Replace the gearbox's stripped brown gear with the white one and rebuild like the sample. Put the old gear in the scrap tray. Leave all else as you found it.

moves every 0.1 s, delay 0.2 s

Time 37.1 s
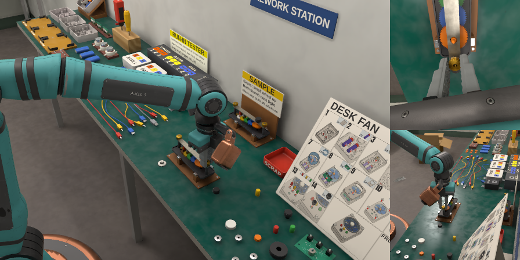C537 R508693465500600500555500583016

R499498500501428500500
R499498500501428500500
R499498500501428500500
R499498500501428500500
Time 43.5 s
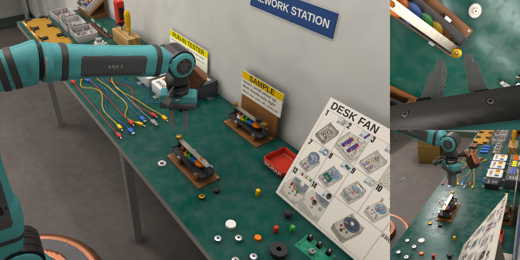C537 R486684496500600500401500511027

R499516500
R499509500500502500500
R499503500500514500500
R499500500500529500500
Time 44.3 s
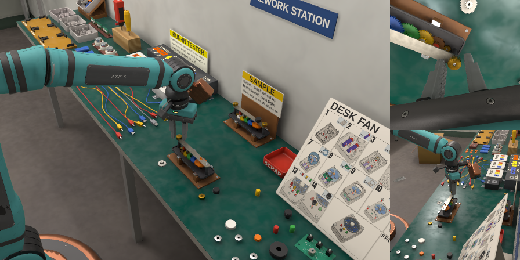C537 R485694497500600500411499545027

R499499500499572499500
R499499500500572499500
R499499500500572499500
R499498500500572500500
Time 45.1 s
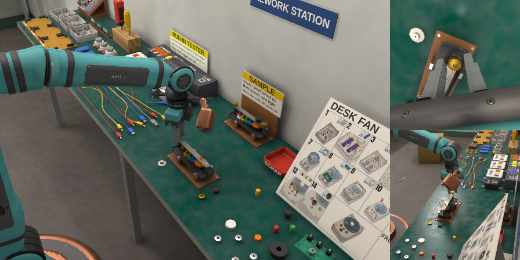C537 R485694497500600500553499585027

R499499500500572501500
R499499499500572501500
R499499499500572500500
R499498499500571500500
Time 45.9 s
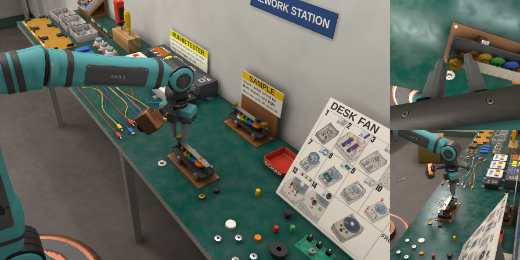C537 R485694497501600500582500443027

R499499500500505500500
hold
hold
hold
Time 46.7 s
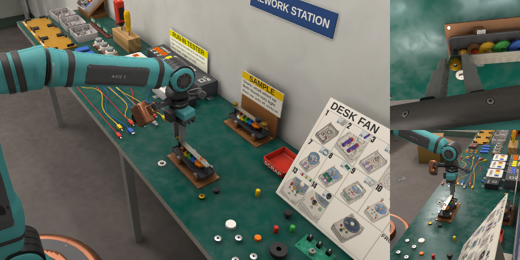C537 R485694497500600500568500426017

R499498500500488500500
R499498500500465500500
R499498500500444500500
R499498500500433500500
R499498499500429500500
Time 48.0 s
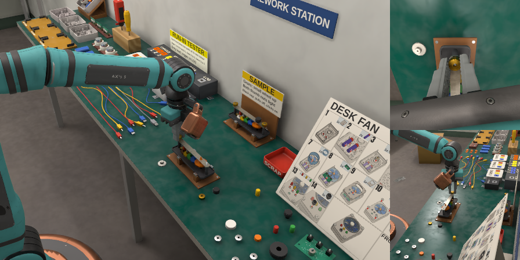C537 R485694497500600500551500586016

R499498500501428500500
R499498500501428500500
R499498500501428500500
R499498500501428500500
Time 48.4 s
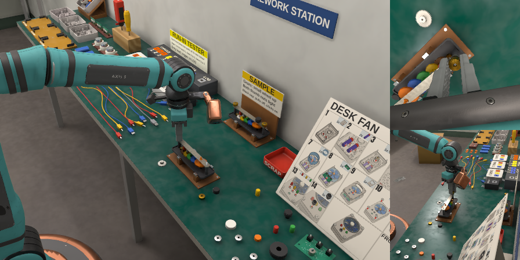C537 R485694497500600500470500595016

R499498500501428500500
R499498500501428500500
R499498500501428500500
R499498500501428500500
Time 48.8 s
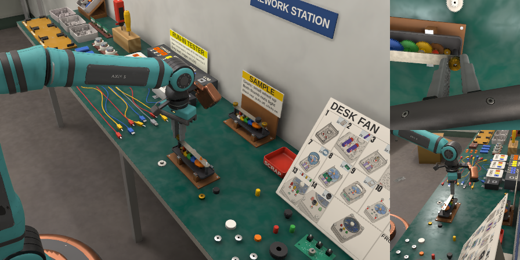C537 R485694497500600499409500542016

R499498500500428500500
R499498500500428500500
R499498500500428501500
R499498500500427501500
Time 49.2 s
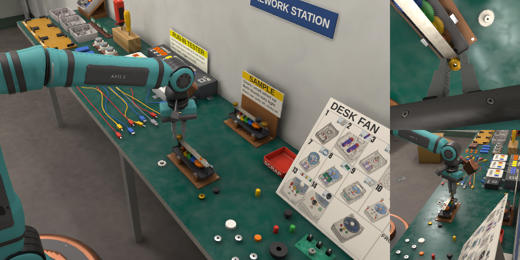C537 R485694497500600500408500460016

R499498500500427500500
R499498500500428500500
R499498500500428500500
R499498500500441500500
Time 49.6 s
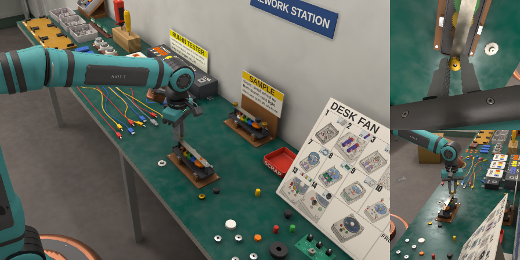C537 R486694497500600500469500405016

R499498500500463500500
hold
hold
R499498500499499500500
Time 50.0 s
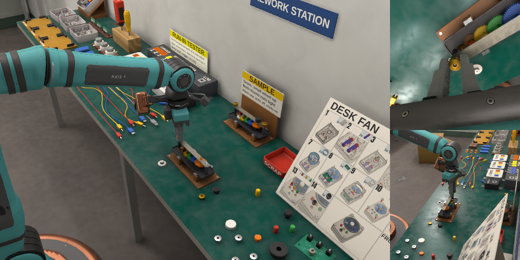C537 R486694497500600501529500404016

hold
hold
R499499500500500500511
hold
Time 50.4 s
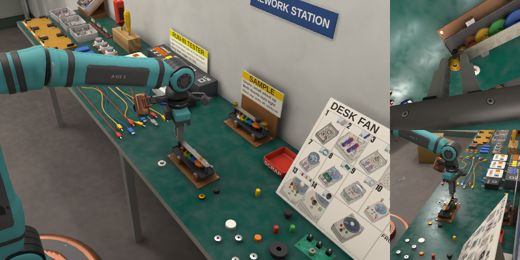C537 R486694497500600500531500405016

hold
hold
R499498499500504500500
R499498499500523500500
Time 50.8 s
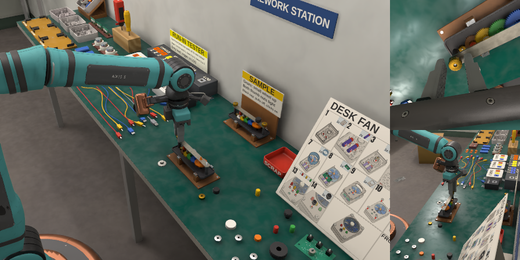C537 R486694497500600500531500405027

R499498499500545500500
R499499500500563500500
R499499500500570500500
R499499500500572500500
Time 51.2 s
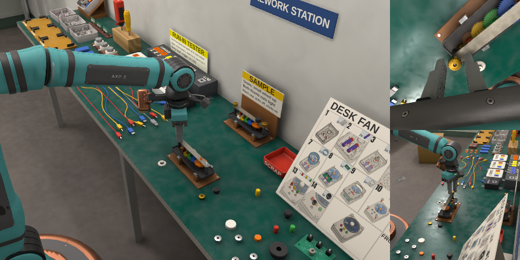C537 R486694497500600500492500400027

R499499500500572499500
R499499500500572499500
R499499500500572499500
R498499499500572500500
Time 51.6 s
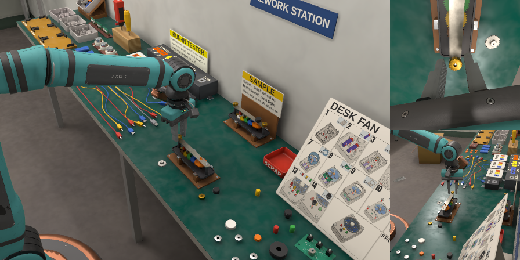C537 R486694497500600500420500439027

R499499499500572500500
R499499499500572500500
R499498500500572499500
R499498500500572499500
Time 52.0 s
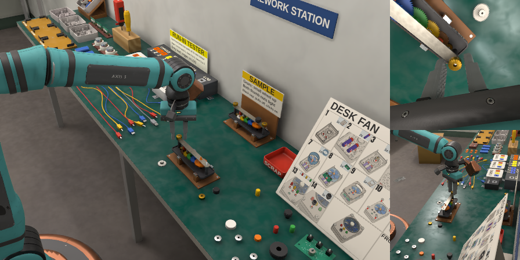C537 R486694497499600500402499518027

R499498500500572499500
R499499500500572500500
R499499500500572500500
R499499500500572500500
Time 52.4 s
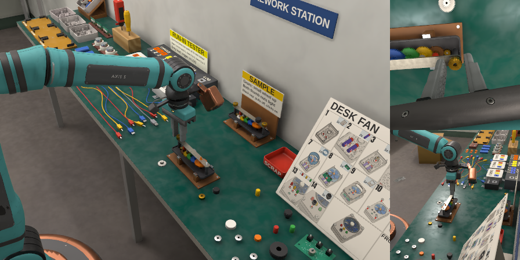C537 R486694497500600500448500585027

R499499500499572500500
R499499500499572500500
R499499500499572500500
R499499500500572500500
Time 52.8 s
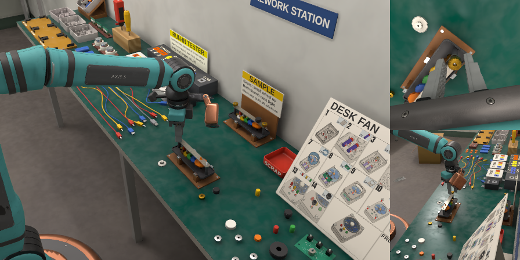C537 R486694497500600500528500596027

R499499499500572500500
R499499499500573500500
R499498499499573500500
R499498500500572500500
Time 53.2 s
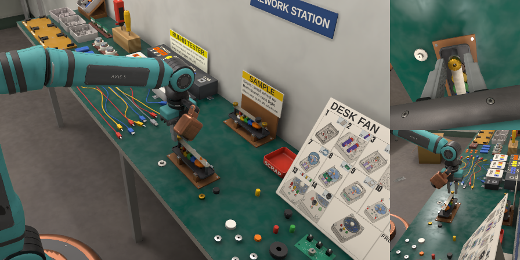C537 R486694497500600500590500543027

R499498500500572500500
R499499500500572500500
R499499500500568501500
R499499500500549501500
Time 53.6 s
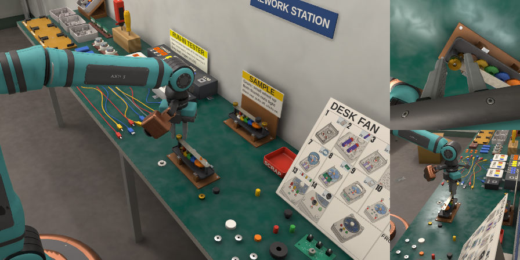C537 R486694497501600500592499461027

hold
R499499499500509500500
R499499499500502500473
hold
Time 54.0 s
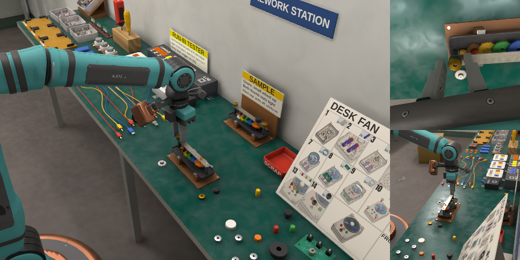C537 R486694497500600500568500426027

hold
hold
R499499500500496500500
R499499500500476500500
R499499500500454500500
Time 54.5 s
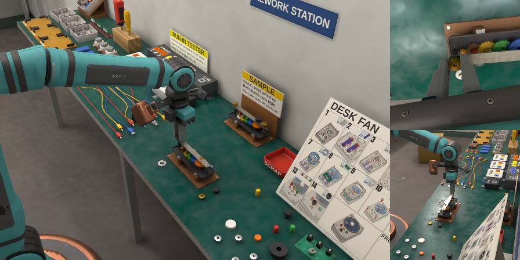C537 R485694497500600500567500426017

R499499500500437500500
R499499500501430500500
R499499500501428500500
R499499500500428500500
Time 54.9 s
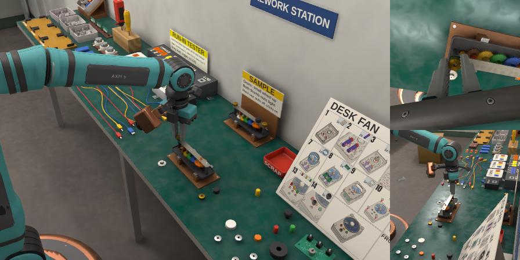C537 R485694497500600500595500469017

R499499500500428500500
R499499500500428500500
R499499500500428500500
R499499500500428500500
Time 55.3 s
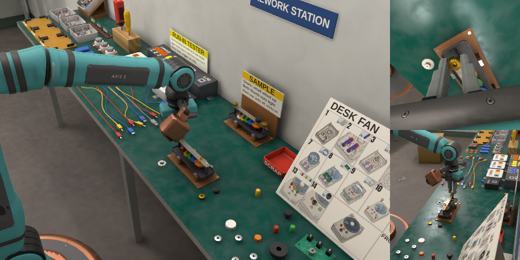C537 R485694497500600500587500549017

R499499500500428500500
R499499500500428500500
R499499500500428500500
R499499500500428500500
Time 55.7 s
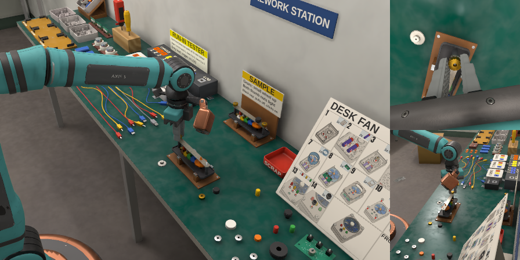C537 R485694497500600500522500598017

R499499500500428500500
R499499500500428500500
R499499500500428500500
R499499500500428500500
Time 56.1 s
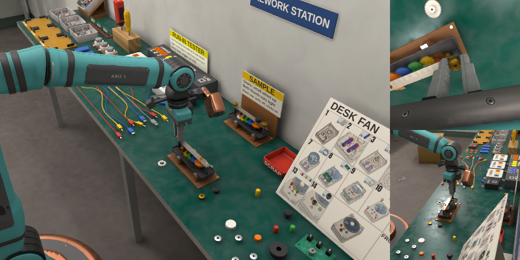C537 R485694497500600500442500581017

R499499500500428500500
R499499500500428500500
R499499500500428500500
R499499500500428500500
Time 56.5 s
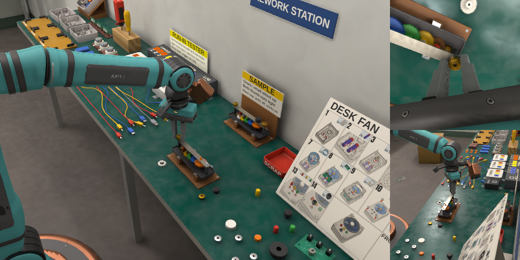C537 R485694497500600500401500512017

R499499500500428500500
R499499500500428500500
R499499500500428500500
R499499500500427500500
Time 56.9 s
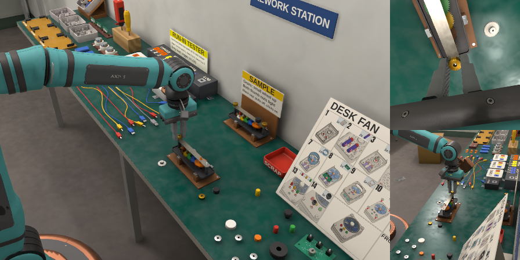C537 R485693497500600500425500434017

R499499500500428500500
R499499500500432500500
R499499500500451500500
hold
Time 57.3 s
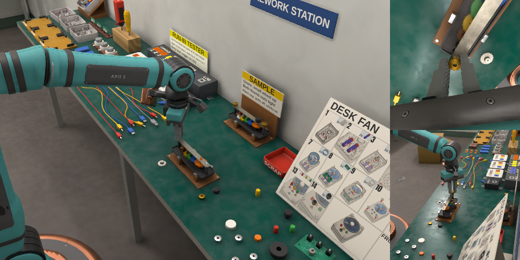C537 R485693497500600500499500400017

hold
R499499500500498500500
hold
hold
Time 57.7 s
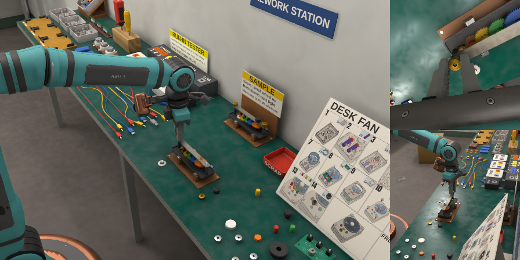C537 R485693497500600500531500405017

hold
R499499500500500500510
hold
hold
hold
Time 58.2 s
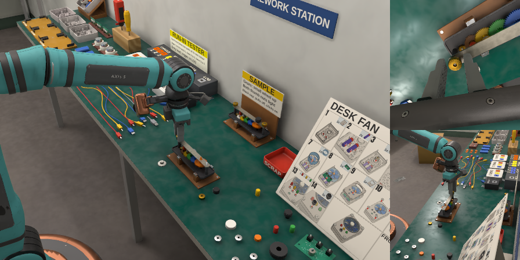C537 R485694497500600500531500405027

R499498499500513500500
R499498499500535500500
R499498499500556500500
R499499500500567500500
R499499500500571500500
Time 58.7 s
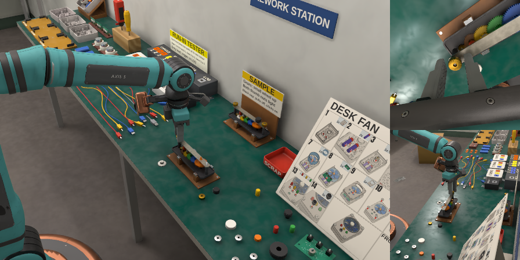C537 R485693497500600500510500401027

R499499500500572500500
R499499500500572500500
R499499500500572500500
R499499500500572499500
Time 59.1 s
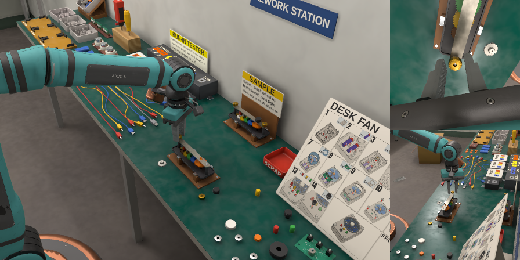C537 R485693497500600500435500424027

R499499499500572499500
R499498499500572499500
R499498499500572499500
R499498500500572500500
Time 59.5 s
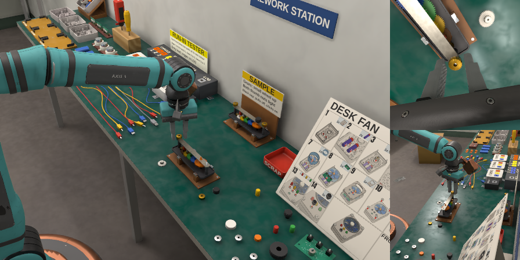C537 R485694497500600500400500498027

R499499500500572500500
R499499500500572500500
R499499500500572499500
R499499500500572499500
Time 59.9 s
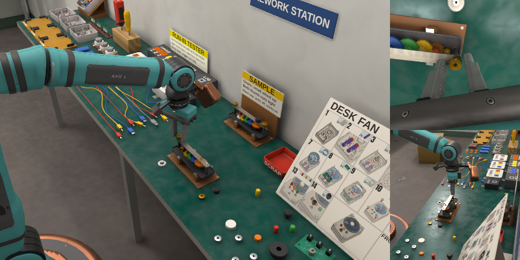C537 R486693497499600500431499573027

R499499500499572500500
R499499500499572500500
R499499500499572500500
R499499500500572500500
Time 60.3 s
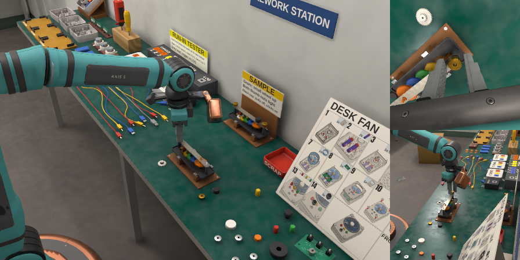C537 R486693497500600500508500600027

R498498499500572500500
R499499499500572500500
R499499500500572500500
R499499500500572500500
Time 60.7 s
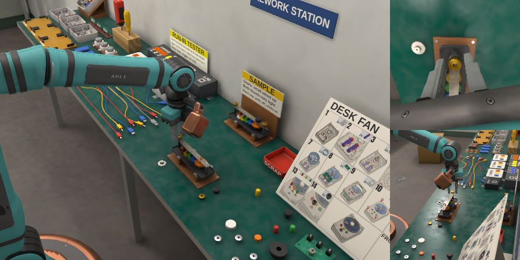C537 R485693497500600500579500561027

R499499500500572500500
R499498500500572501500
R499499500500572501500
R499499500500560500500
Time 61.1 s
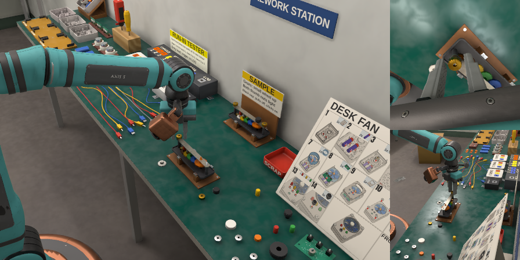C537 R485693497501600500598499482027

R499499499500538500500
hold
hold
R499499500500500500473
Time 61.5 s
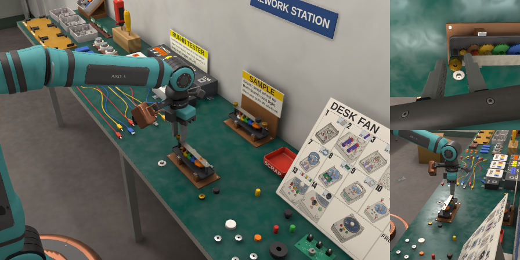C537 R485694497500600500569500427027

hold
hold
hold
R499498500500487500500
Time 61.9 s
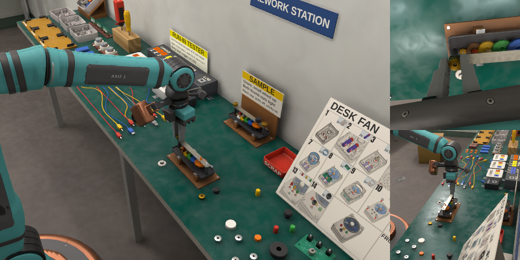C537 R485693497500600500568500426016

R499498500500465500500
R499498500500445500500
R499498500500433500500
R499498500500429500500
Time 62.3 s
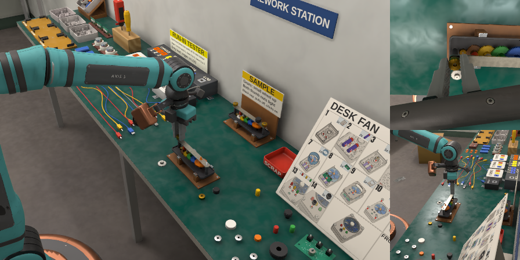C537 R485693497500600500587500450016

R499498500500428500500
R499498500500428500500
R499498500500428500500
R499498500500428500500
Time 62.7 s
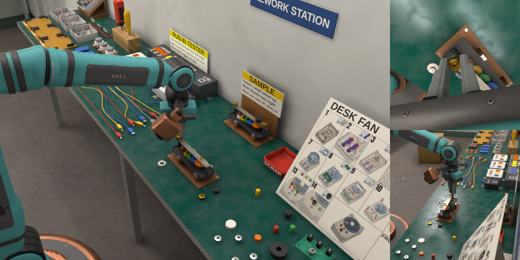C537 R485693497500600500595500530016

R499498500500428500500
R499498500500428500500
R499498500500428500500
R499498500500428500500
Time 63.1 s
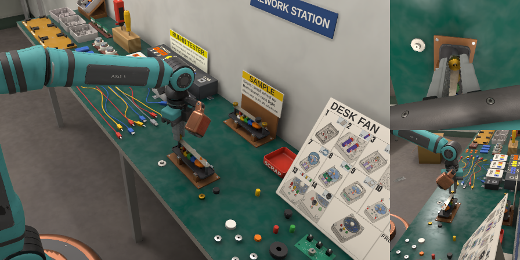C537 R485693497500600500541500591016

R499498500500428500500
R499498500500428500500
R499498500500428500500
R499498500501428500500
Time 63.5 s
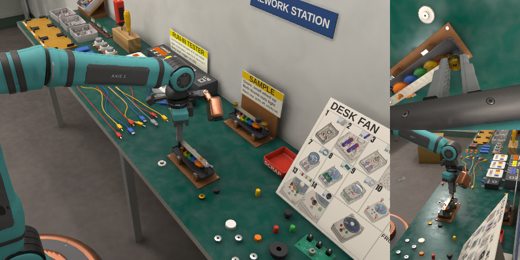C537 R485693497500600500460500592016

R499498500501428500500
R499498500500428500500
R499498500500428500500
R499498500500428501500
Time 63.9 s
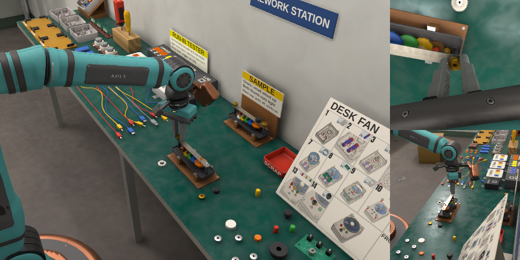C537 R485693497500600500405500532016

R499498500500428501500
R499498500500428501500
R499498500500428500500
R499498500500428500500
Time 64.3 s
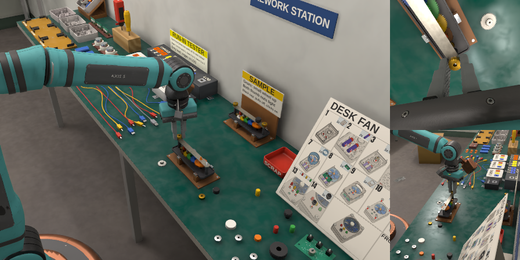C537 R485693497500600500413500451016

R499498500500428500500
R499498500500428500500
R499498500500427500500
R499498500500440500500
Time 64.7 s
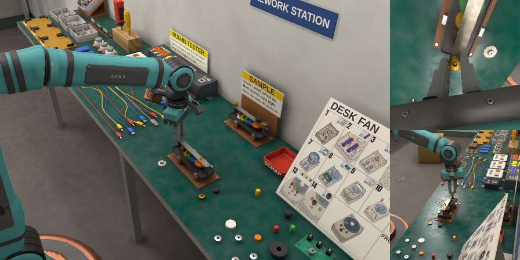C537 R485693497500600500478500402016

R499499500500462500500
hold
hold
hold
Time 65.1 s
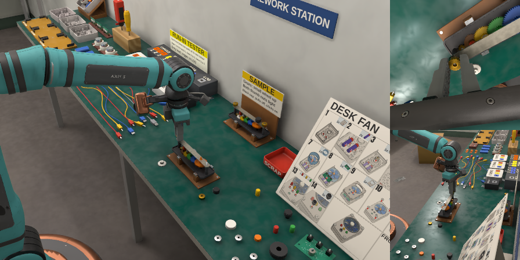C537 R485693497500600500531500405016

hold
R499499500500500500511
hold
hold
